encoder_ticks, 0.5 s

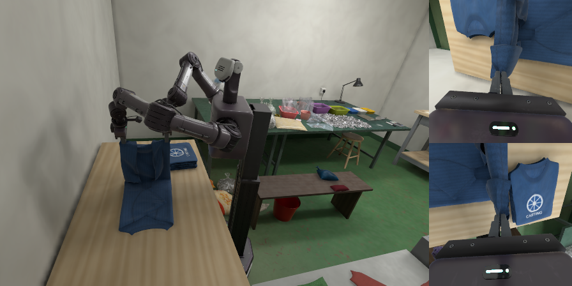R joints 140 2 -112 110 -70 41 -1, 369 -8 298, 4 -22 -97, 20 -95 22, 2. L joints 115 24 -108 79 -65 31 -15, 581 40 298, 8 -35 -93, -19 91 -36, 2. Torso joints 750. Base. Camera 189 1053 852, -7 -88 -46, -100 3 9
3642,2073,774,3300,1256,2517,2034,2,3355,2319,820,2952,1311,2396,1876,2,750,0,0,2048

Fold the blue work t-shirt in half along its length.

3585,1968,790,3232,1280,2490,2097,0,3317,2458,814,3052,1356,2353,1837,3,751,0,0,2048
